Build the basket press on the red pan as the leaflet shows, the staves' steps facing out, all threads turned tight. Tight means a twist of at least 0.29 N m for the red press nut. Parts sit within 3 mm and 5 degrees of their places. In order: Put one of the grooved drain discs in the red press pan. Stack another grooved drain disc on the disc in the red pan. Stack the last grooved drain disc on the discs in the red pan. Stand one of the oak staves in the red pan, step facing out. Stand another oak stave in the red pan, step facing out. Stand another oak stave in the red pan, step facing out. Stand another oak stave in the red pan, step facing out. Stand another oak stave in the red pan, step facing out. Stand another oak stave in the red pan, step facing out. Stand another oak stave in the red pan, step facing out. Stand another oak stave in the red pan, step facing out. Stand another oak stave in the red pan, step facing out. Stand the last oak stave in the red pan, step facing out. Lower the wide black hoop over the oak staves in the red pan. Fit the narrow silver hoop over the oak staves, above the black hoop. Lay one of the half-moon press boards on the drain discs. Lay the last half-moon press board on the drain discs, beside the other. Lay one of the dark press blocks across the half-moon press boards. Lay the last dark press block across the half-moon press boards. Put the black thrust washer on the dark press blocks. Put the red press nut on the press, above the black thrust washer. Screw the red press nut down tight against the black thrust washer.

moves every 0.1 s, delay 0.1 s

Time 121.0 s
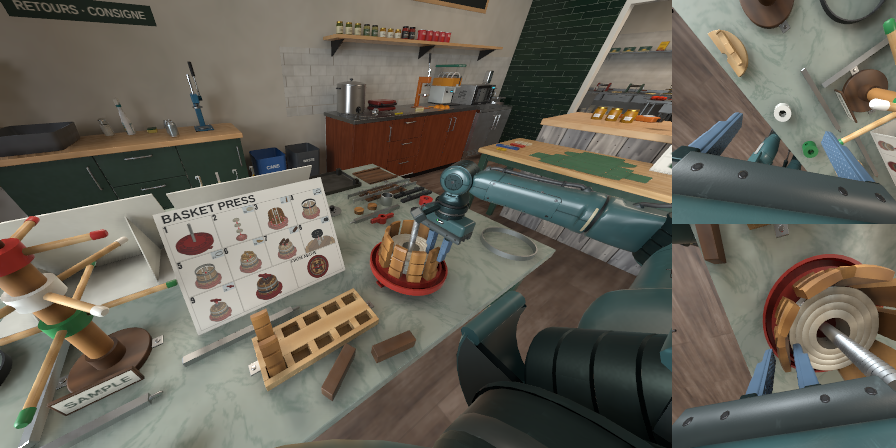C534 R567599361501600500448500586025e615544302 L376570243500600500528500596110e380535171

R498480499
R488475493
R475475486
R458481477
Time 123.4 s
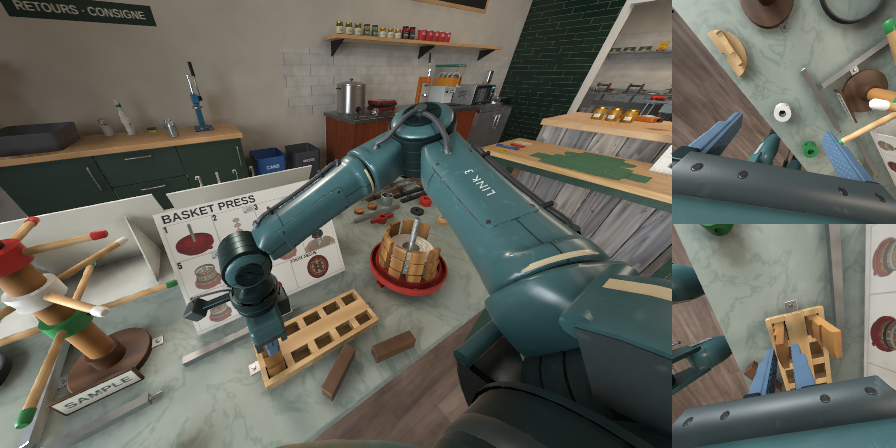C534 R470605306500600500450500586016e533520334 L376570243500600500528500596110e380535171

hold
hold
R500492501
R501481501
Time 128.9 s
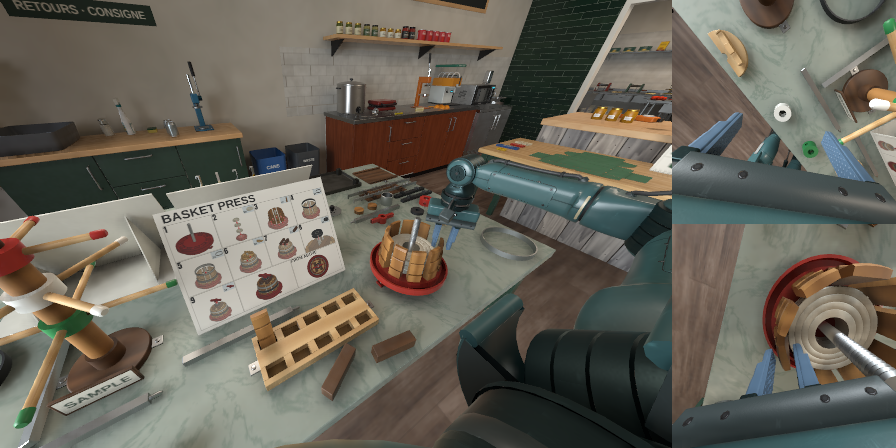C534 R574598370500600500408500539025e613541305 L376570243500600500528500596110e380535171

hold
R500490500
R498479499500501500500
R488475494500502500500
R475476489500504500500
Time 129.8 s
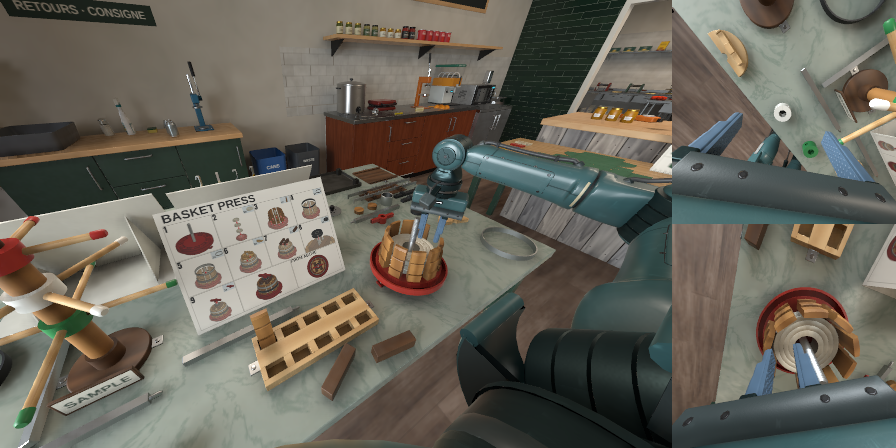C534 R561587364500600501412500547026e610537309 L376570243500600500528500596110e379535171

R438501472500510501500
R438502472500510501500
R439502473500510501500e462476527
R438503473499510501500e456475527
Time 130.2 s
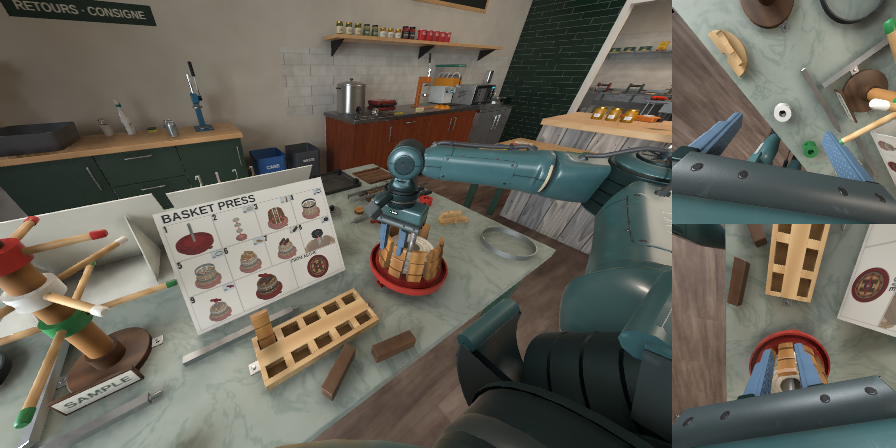C534 R532586351501600501420500560029e599529319 L376570243500600500528500596110e380535171

R439503473499510501500e449479526
R439504473500510501500e445482523
R438505473500510501500e440484520
R438507473500510501500e437488516
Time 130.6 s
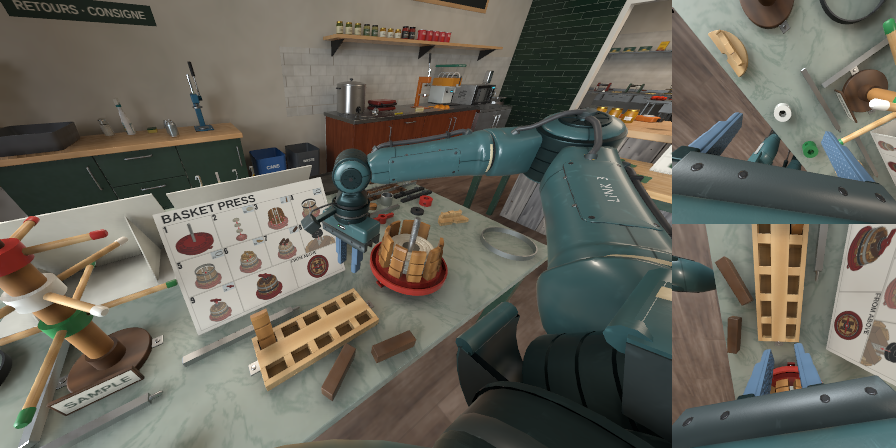C534 R505587339501600501430500571029e578520330 L376570243500600500528500596110e379535171

R438508474500510501500e435492511
R438511473500510501500e433496506
R441515475500510501500e435502502
R446519478500509501500e440506498
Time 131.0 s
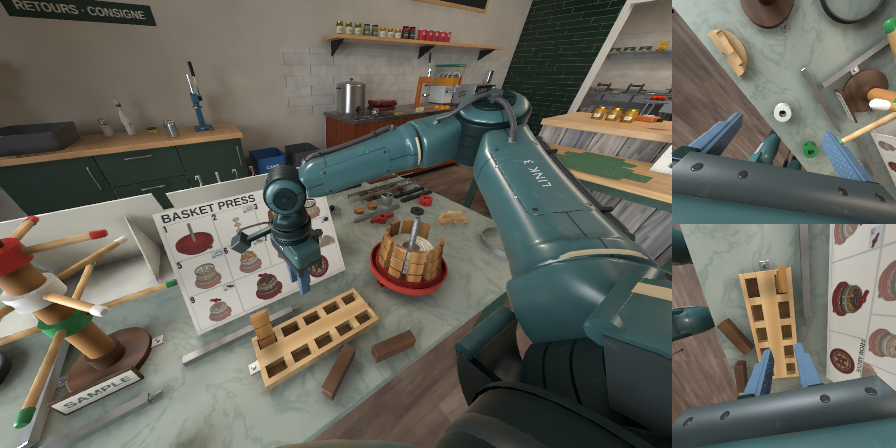C534 R479591327501600501441500581029e551516335 L376570243500600500528500596110e380535171

R462524485500506501500
R479527491500503501500
R492525498
R498519500500501501470
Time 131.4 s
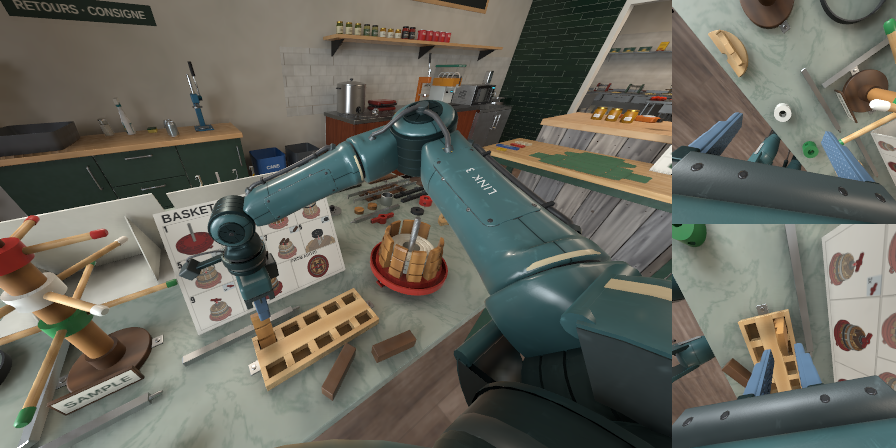C534 R464599320501600500449500586029e532520334 L376570243500600500528500596110e380535171

R499512501
R499506500
hold
hold
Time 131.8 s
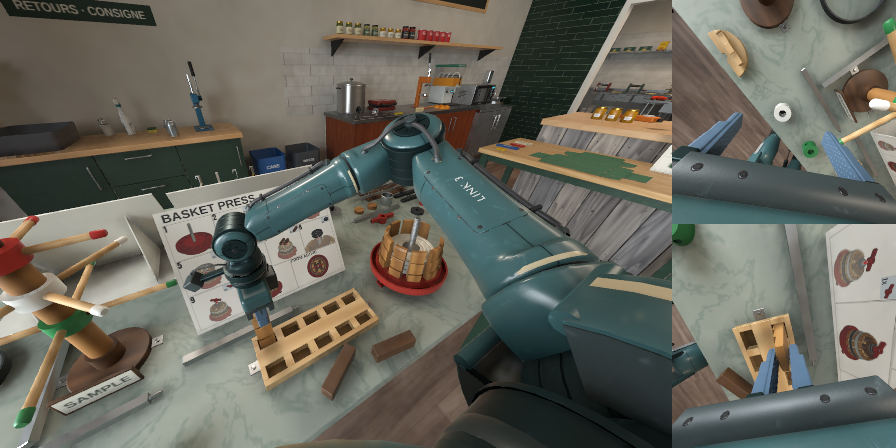C534 R462606320500600500450500586012e530523335 L376570243500600500528500596110e380535171

hold
hold
hold
R500490500
R501478501
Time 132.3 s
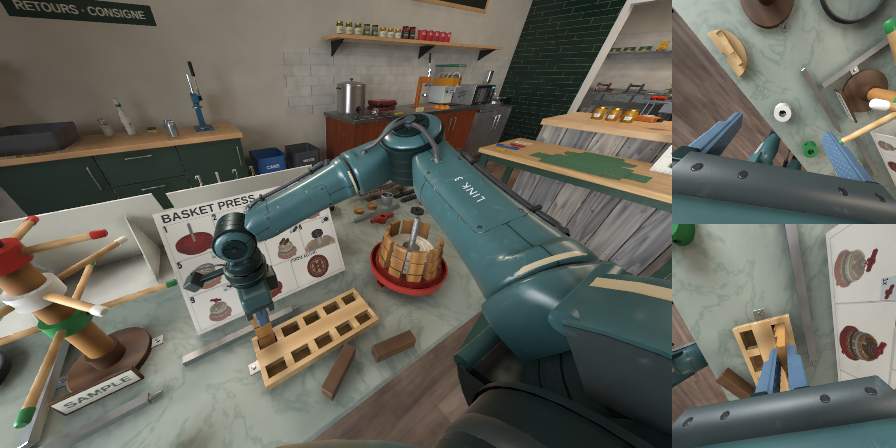C534 R462606320500600500450500586010e530523335 L376570243500600500528500596110e380535171

R507467504500498500500e513482498
R516462509500495500500e523479498
R530460516500490500500e539481499
R543462523500486499500
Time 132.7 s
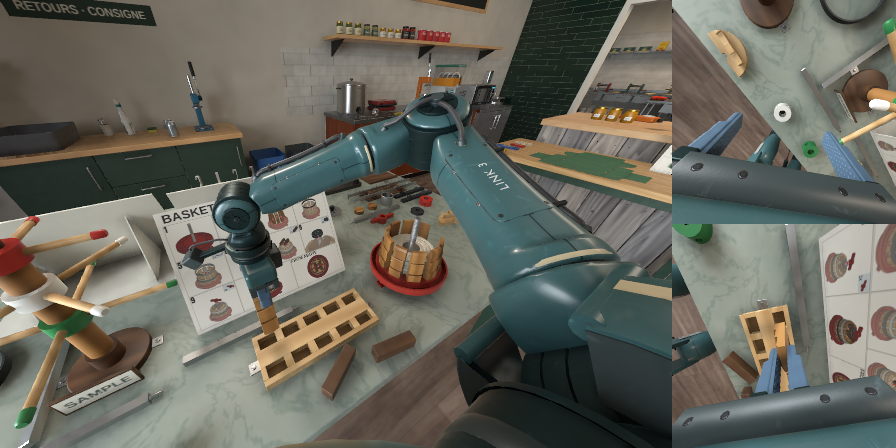C534 R467592323499600501445499584010e536517334 L376570243500600500528500596110e380535171

R551465527500484499500
R553469528500483500500
R554470529500482500500e558501490
R555471529500482499500e554501486
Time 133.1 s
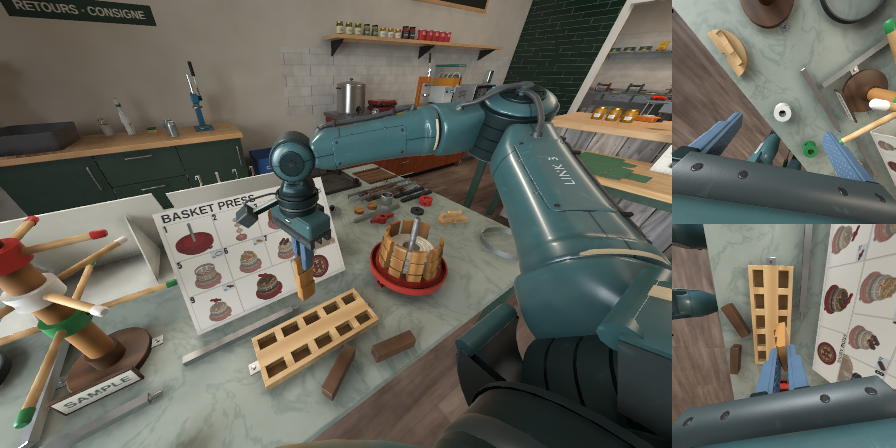C534 R488577334499600501427499568010e560514333 L376570243500600500528500596110e380535171

R555471529500483499500
R555472529500483499500
R555471531500482499500
R555471530500482499500
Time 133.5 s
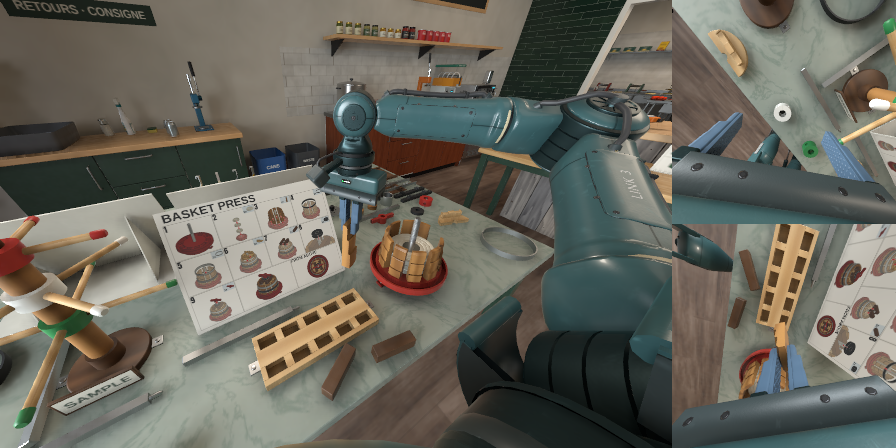C534 R512564346499600501412499547010e582516327 L376570243500600500528500596110e380535171

R555470530500482499500e528507484
R555470530500482499500e522503485
R555470531500483499500
R556471531500483499500
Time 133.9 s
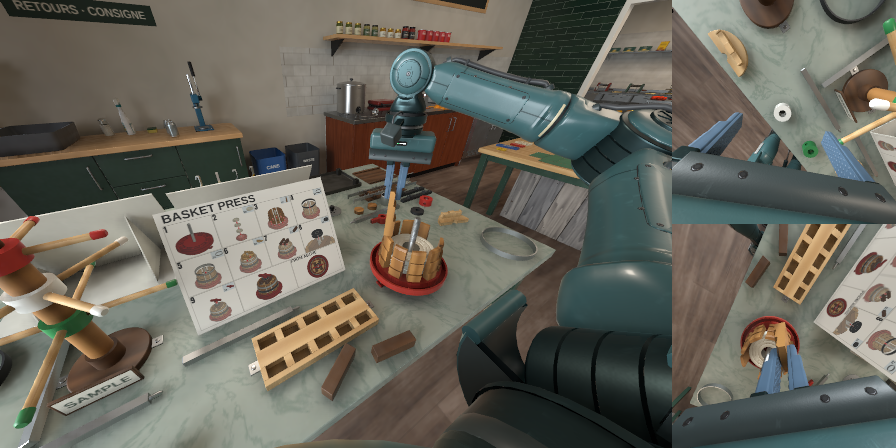C534 R535552358499600500403499523010e595520320 L376570243500600500528500596110e380535171

R557472531501482499500
R557477531501482499500e506493492
R554495529500483499500e506495493
R551516527500484499500e508506495
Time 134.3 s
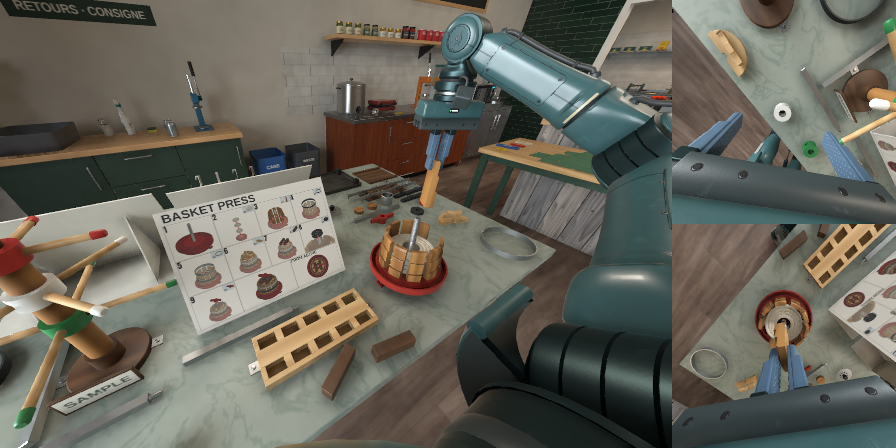C534 R558542371499600500400499497010e599520317 L376570243500600500528500596110e380535171

R540541522500488499500
R528557516501491499500
R518566510501494499500
R511568506
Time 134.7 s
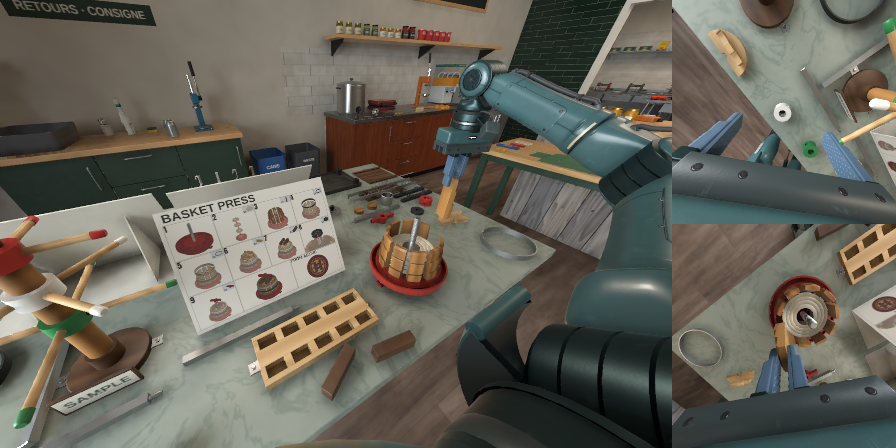C534 R573560379500600500402500480010e603526315 L376570243500600500528500596110e380535171

R506564503500499500500
R503557501500499500500
R501543500
R500529499
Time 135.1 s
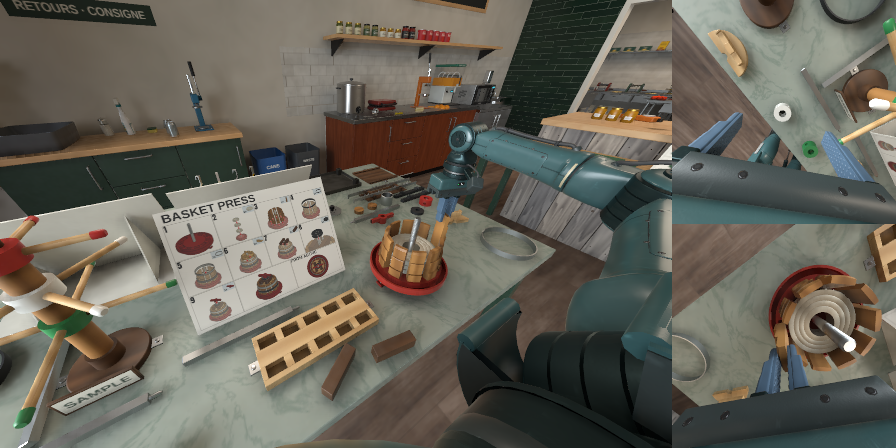C534 R576586380500600500402500478010e607535312 L376570243500600500528500596110e380535171

R500514500
hold
hold
hold
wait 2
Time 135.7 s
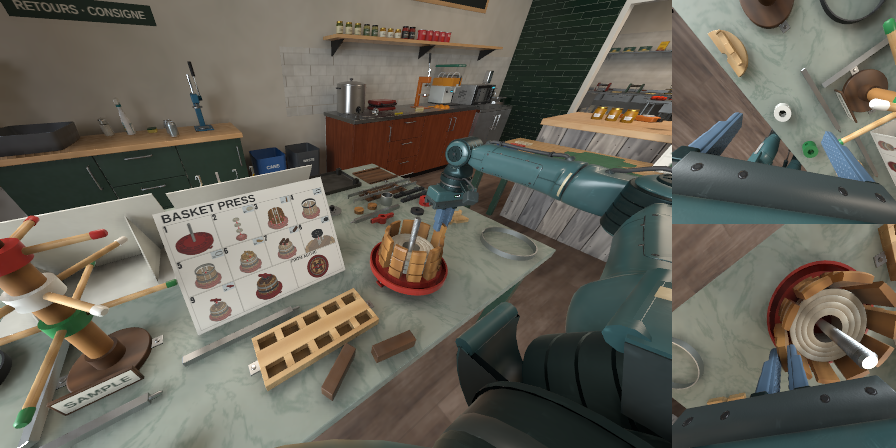C534 R576591380500600500402500478010e607536312 L376570243500600500528500596110e380535171

R499500500
R498502501
R497504501
R498505502501499500500
R498504502
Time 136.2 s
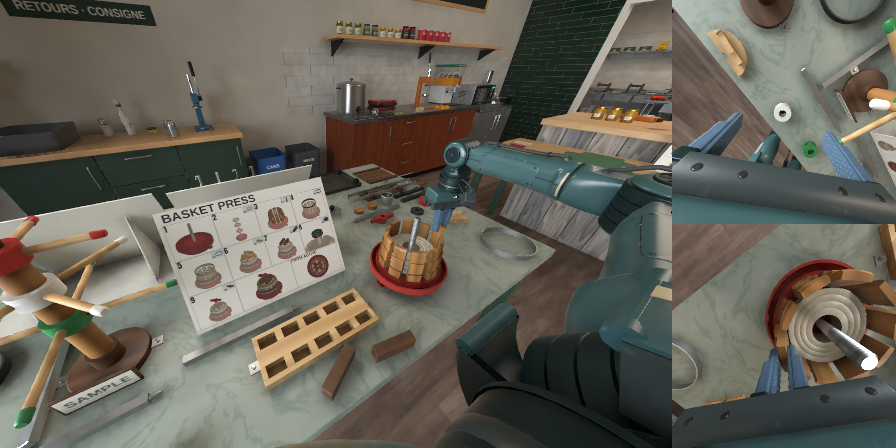C534 R575592381500600500402500478010e607536313 L376570243500600500528500596110e380535171

R499505501
R499505500
R500506500
R500506500
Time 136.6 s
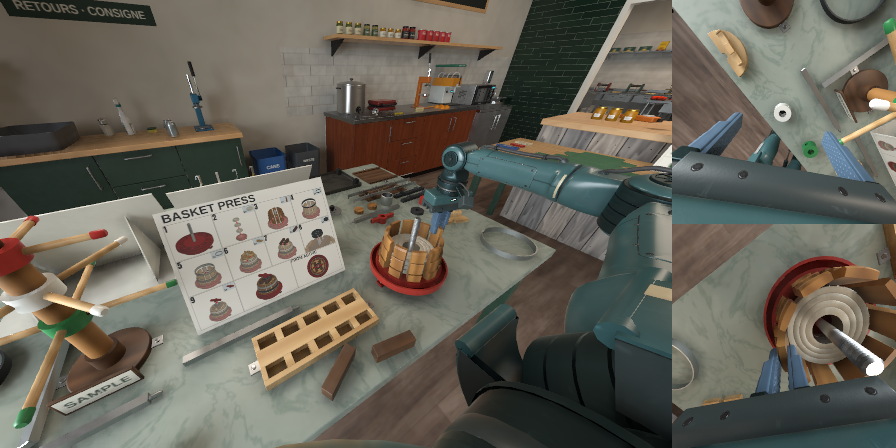C534 R575594381500600501403500478010e607536313 L376570243500600500528500596110e380535171

R500506500
R500506500500500500500
R500505500
R500505500500500500515
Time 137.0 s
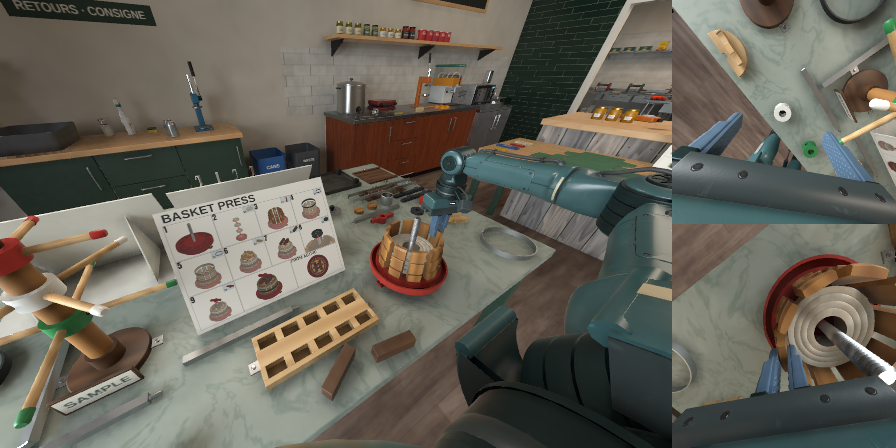C534 R575597381500600501403500478010e607537313 L376570243500600500528500596110e380535171

hold
hold
R500500500
hold
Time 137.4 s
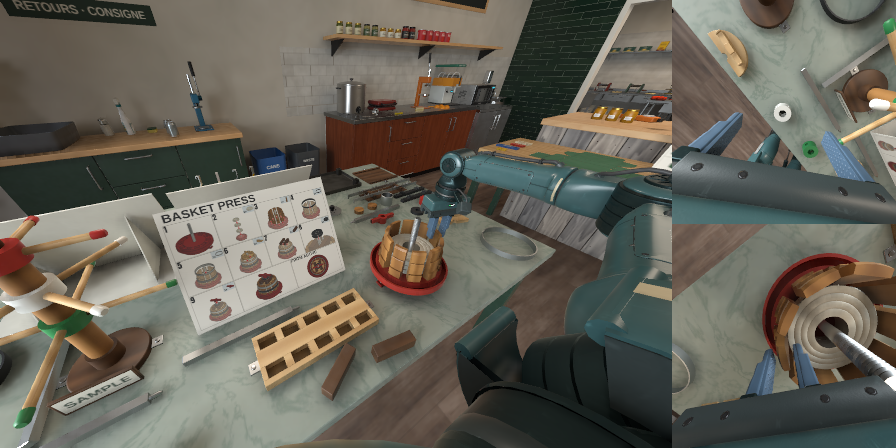C534 R575598381500600501403500478025e606537313 L376570243500600500528500596110e380535171

hold
R500491500 L500500500500498500460
R499479500 L500500500499495499460
R497467498500502500500 L501500500499491498460
R493460495499507499500 L501500500499488497460
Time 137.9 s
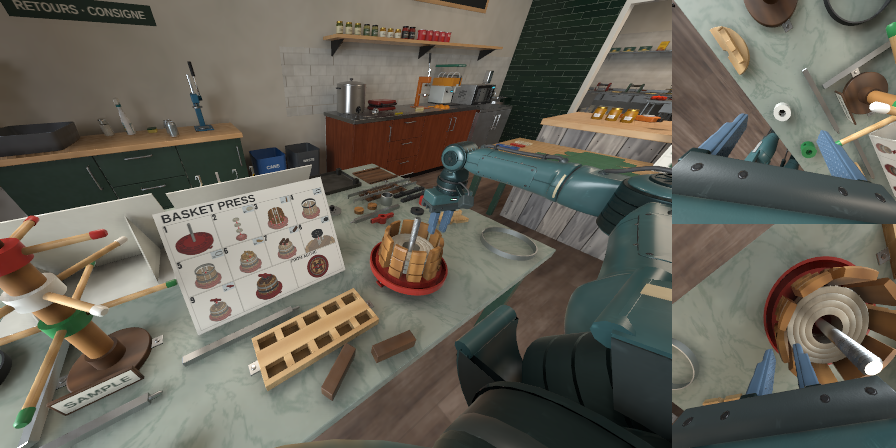C534 R575594381500600501403500478025e607536313 L376570243501600500525500597097e379535171

R481457485497517499500 L501500500500484496460
R467459475496528500500e495488504 L501500500500481495460
R456468467495538501500e495489504 L501500500500478494460
R450478462494544501474e495491504 L502500501500477494460
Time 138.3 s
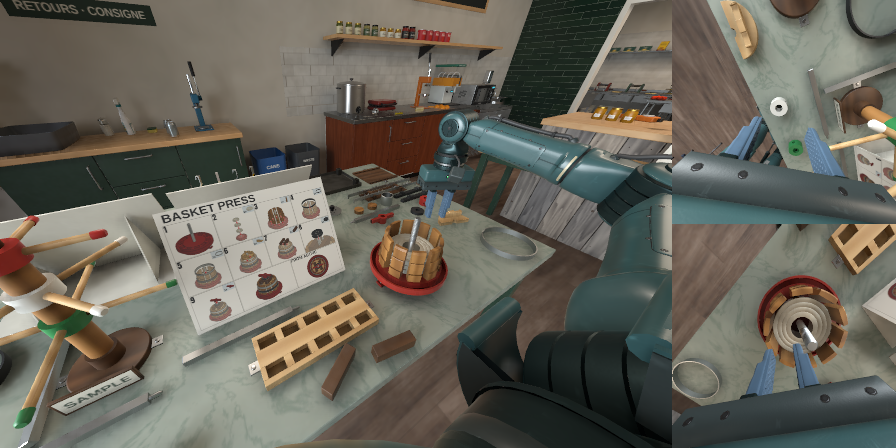C534 R564575373500600497400500508025e606533313 L377570243508600500499500600056e379535171

R446487460493547502500e495492504 L502500501501476494460
R445493459493548504500e495493504 L501499501502476494460
R444498459494548505500e496495503 L500499501502476494466
R443501459495549506500e496496503 L501499502503476495500
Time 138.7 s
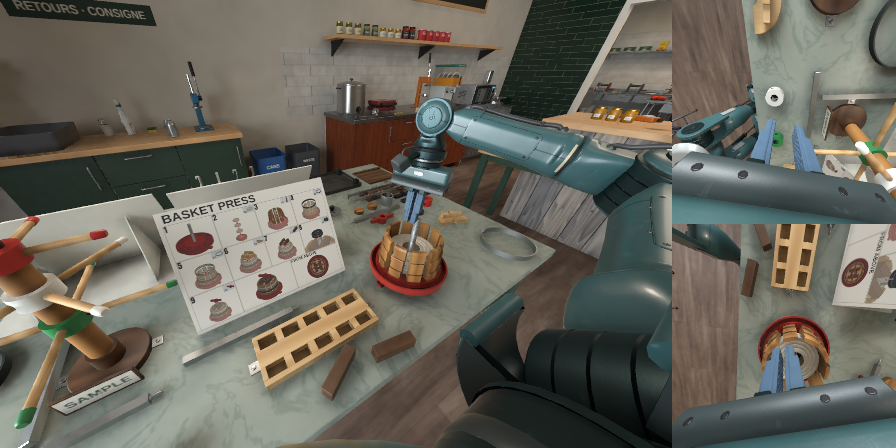C534 R542570357492599491428500569001e604530315 L377570244516599506464500593020e380537170

R444503461496548507500e496495503 L501500502503476495500
R446504462497546507500 L501500502503477495500
R448506464498544507500 L500500502504478496500
R451507467499541507500 L500500502504479496500
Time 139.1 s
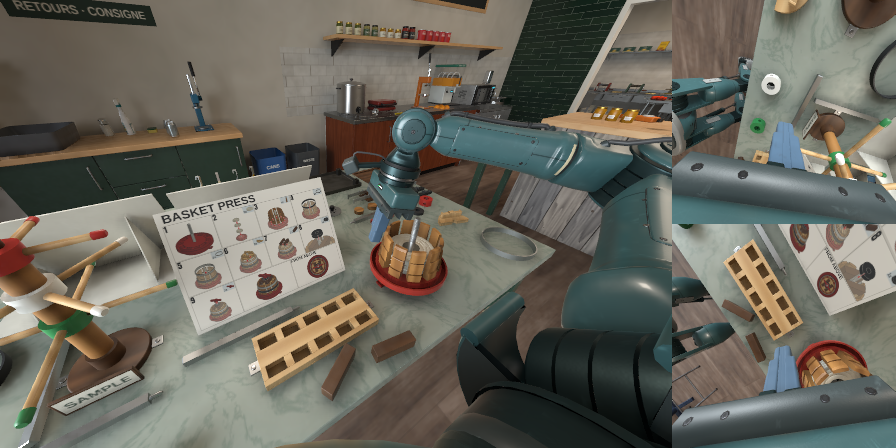C534 R519571341479598498488500599000e602528317 L378570245519597517434500575000e382540167

R454506469500540507500e477481513 L500499502504480497500
R457506471501537506500e470474515 L500499502504482497500
R460506473502535505500e460469516 L499500502504482497500
R460506473502536505500 L499500502504482498500
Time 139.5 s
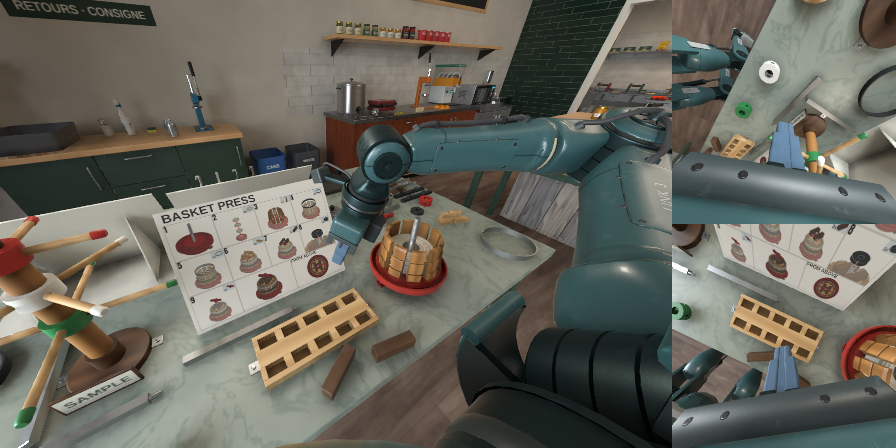C534 R500573328474596513543499590000e592519322 L378570245517594528415500553000e384545163

R461505473503536505500 L499500502504482498500
R461505473503536504500 L499500501504483498500
R461506472504537503500 L498500501504484499500
R460506472505539503500e407481497 L498500501504484499500e506512494
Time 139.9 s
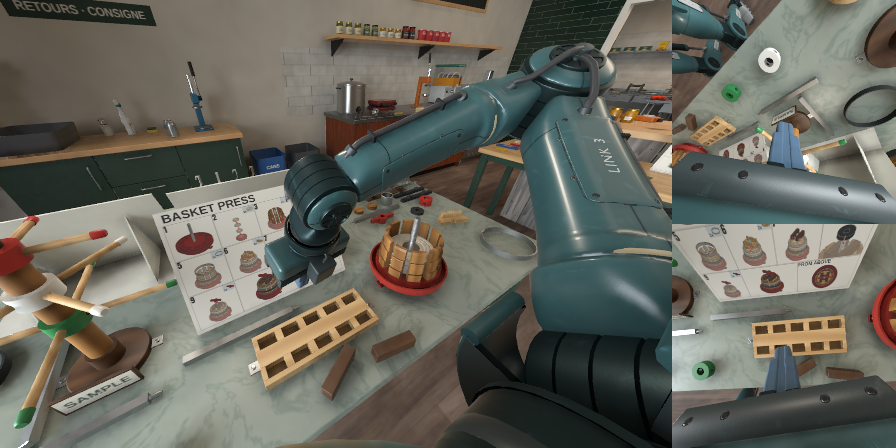C534 R484575317480593531583499556000e566505328 L377569246511592537404500529000e386548159

R462506473505537503500e412491489 L498499501504485499500
R466505474505534502500 L499499502504487500500
R474504479504526501500 L500500501503490500500
R482503485502518501500 L500500500502493500500
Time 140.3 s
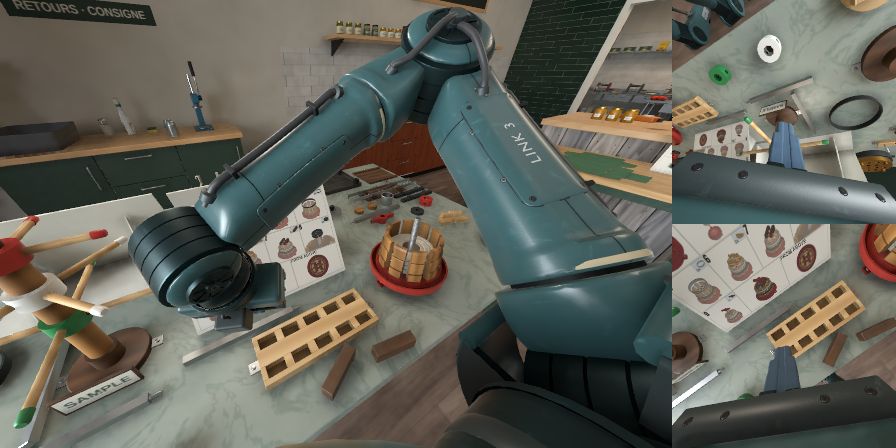C534 R468578305497590544600499508000e529498323 L377569247503590544400499509000e389552157

R491502493501510501500 L500500500501496500500
L500500501
R500500500
hold
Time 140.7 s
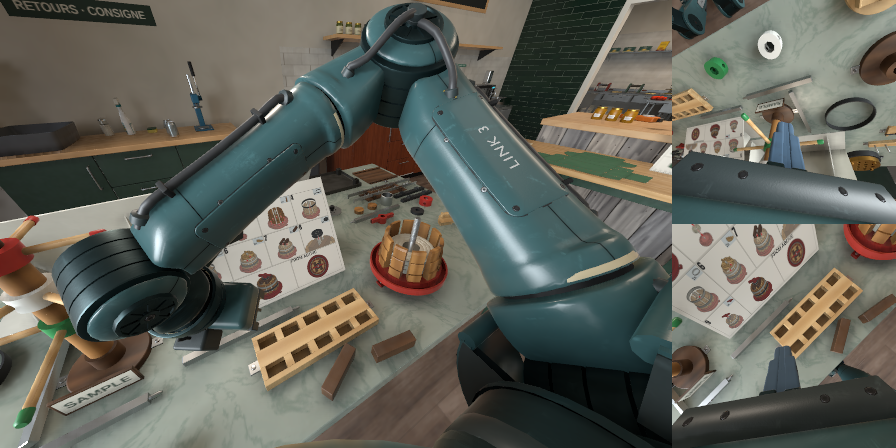C534 R465578303502589545600500496000e518498319 L376569247501589545400499504000e390554156

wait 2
B500502499
B500505499
B499508498
B499510498
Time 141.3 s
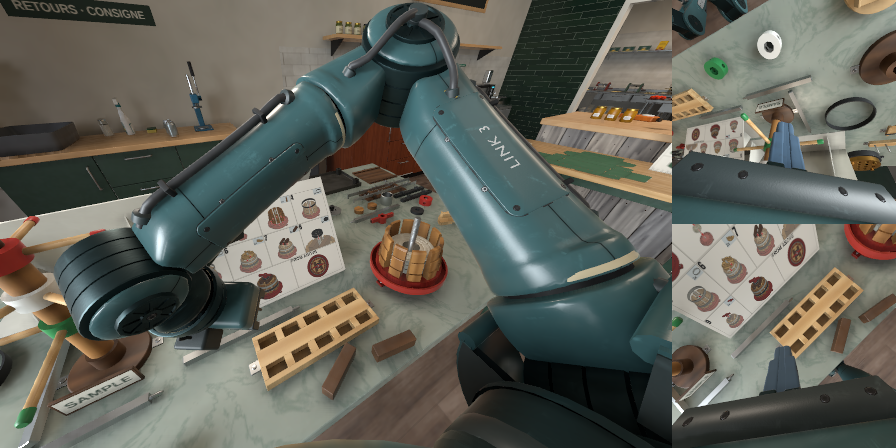C534 R465578303502589545600500496000e518498319 L376569247501589545400499504000e389553156

B499511497
B499513496
B498516496
B498518495
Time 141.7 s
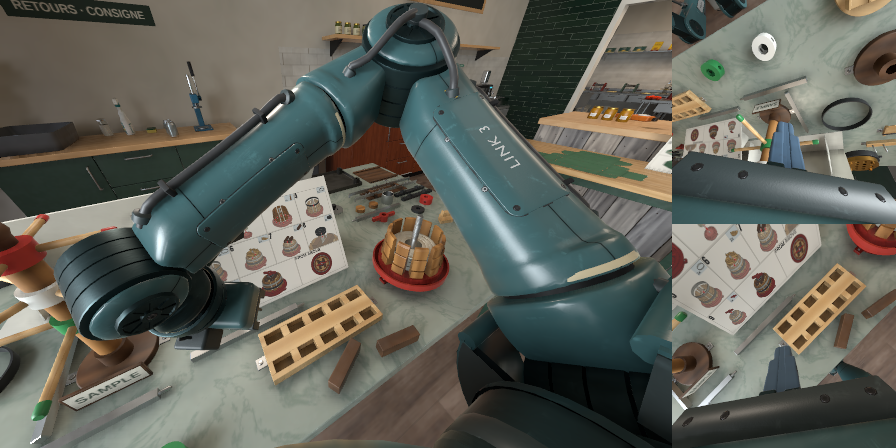C534 R465578303502589545600500496000e518498319 L376569247501589545400499504000e389553156

R499500499 B498520495
B498522494
B498524494
B498526493
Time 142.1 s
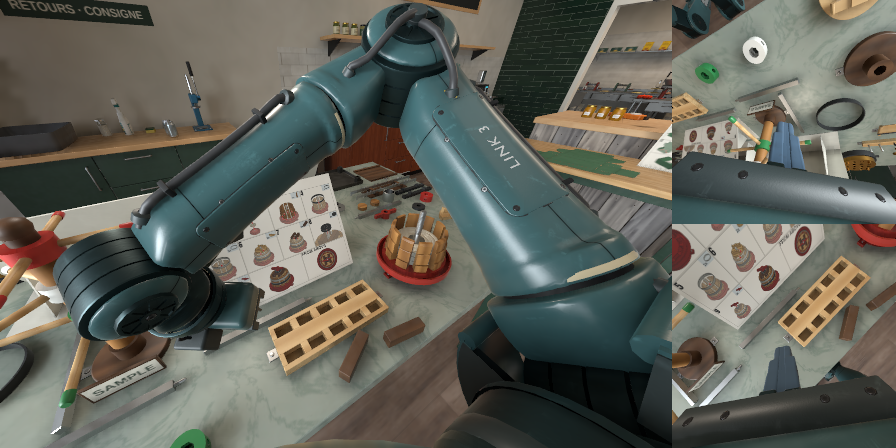C534 R465578303502589545600500496000e518498319 L376569247501589545400499504000e389553156

B498527493
B498529493
B497530492
B497533491
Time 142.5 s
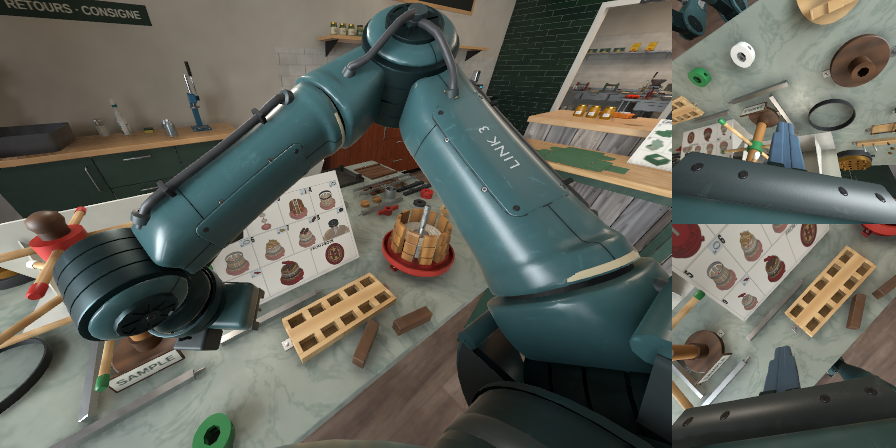C534 R465578303502589545600500496000e517499318 L376569247501589545400499504000e388553156

B497534491
B497535491
L500500500 B497536491
B497537491
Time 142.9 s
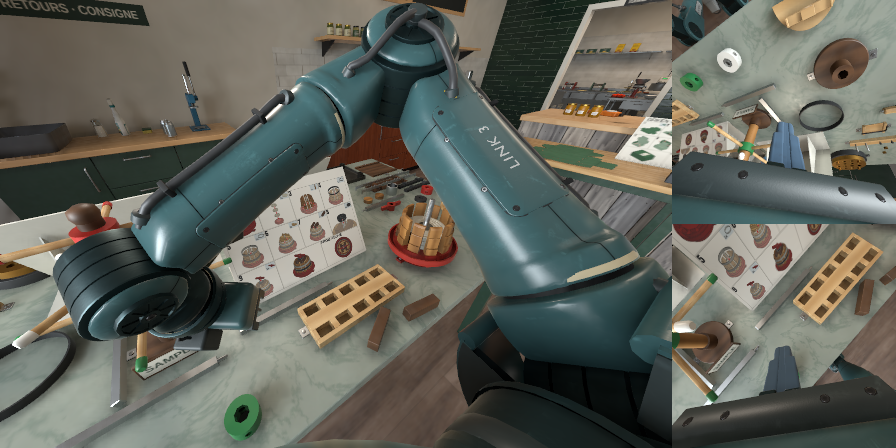C534 R465578303502589545600500496000e518499319 L376569247501589545400499504000e390553156

B497538490
B497539490
B497540489
B497541489
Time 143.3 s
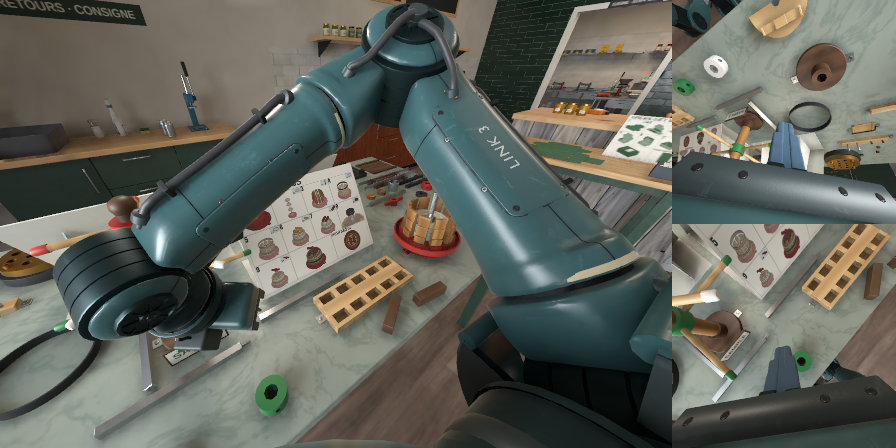C534 R465578303502589545600500496000e518498319 L377569247501589545400499504000e390553156

B496540489
B496541490
B497541490
B497541489
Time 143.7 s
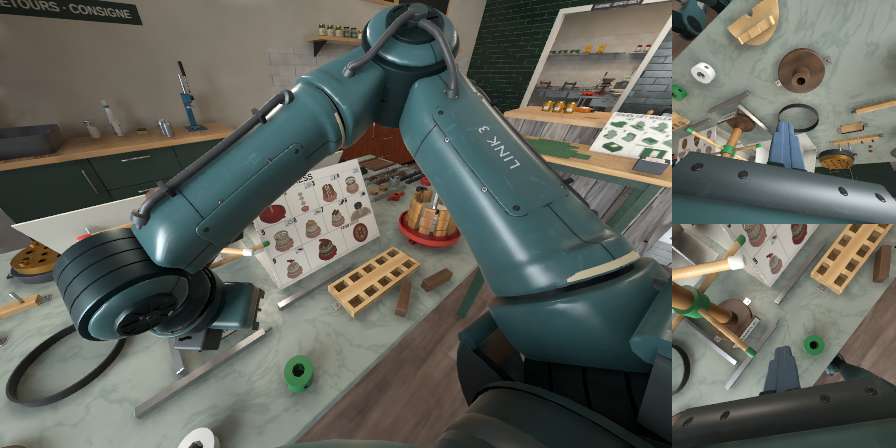C534 R465578303502589545600500496000e518499319 L376569247501589545400499504000e389553156

B497542489
B496542489
B496541490
B497540490
